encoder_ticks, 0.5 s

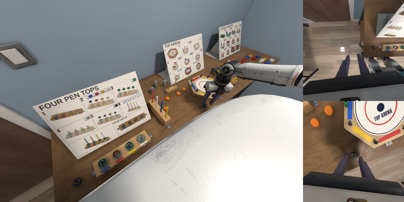R joints 98 104 -120 99 -95 69 -149, 271 -582 39, 0 1 -100, -57 -82 0, 44. L joints 125 84 -100 114 -76 111 -141, 340 410 308, 0 0 -100, 11 -99 0, 30. Torso joints 384. Base. Head -34 51. Camera 133 -43 567, 52 -36 -77, -56 -83 0
3162,3227,683,3169,965,2829,357,44,3471,3001,907,3351,1189,3306,448,30,384,0,0,2048,1657,2624

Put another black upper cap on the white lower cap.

3153,3219,671,3164,963,2805,361,44,3471,3000,907,3351,1189,3306,448,30,384,0,0,2048,1658,2624
